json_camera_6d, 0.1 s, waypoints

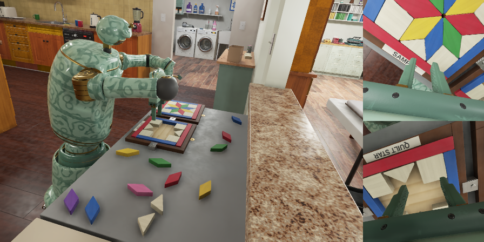R -133 -29 1242, -8 90 43, 32 -39 86, 63. L -98 -143 1461, -9 90 42, 24 43 -87, 29. Base. Camera 592, 8 -90 -43
{"right": {"position": [-0.133, -0.029, 1.242], "rotation": [-0.943, -0.210, 0.260, 0.324, -0.389, 0.863], "gripper": 0.063}, "left": {"position": [-0.098, -0.143, 1.461], "rotation": [0.966, -0.025, 0.256, 0.242, 0.427, -0.871], "gripper": 0.029}, "base": [0.000, 0.000, 0.000]}

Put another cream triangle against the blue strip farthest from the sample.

{"right": {"position": [-0.116, 0.000, 1.168], "rotation": [-0.857, -0.282, 0.431, 0.509, -0.330, 0.795], "gripper": 0.051}, "left": {"position": [-0.098, -0.143, 1.460], "rotation": [0.966, -0.022, 0.258, 0.243, 0.424, -0.873], "gripper": 0.029}, "base": [0.000, 0.000, 0.001]}
